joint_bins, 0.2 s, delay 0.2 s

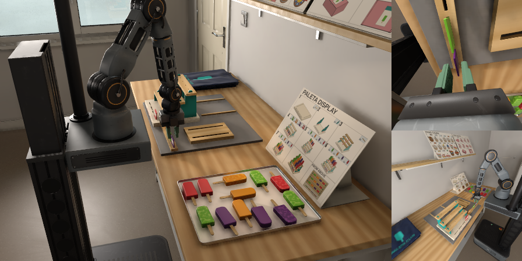R joints -28 30 143 -1 7 117, 296 123 78, 0 0 -100, 100 1 0, 22. Torso joints 579. Base. Camera 67 -1210 775, 22 87 -45, 97 -25 -1

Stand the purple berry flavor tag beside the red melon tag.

128 135 126 126 123 131 59 128 128 128 128
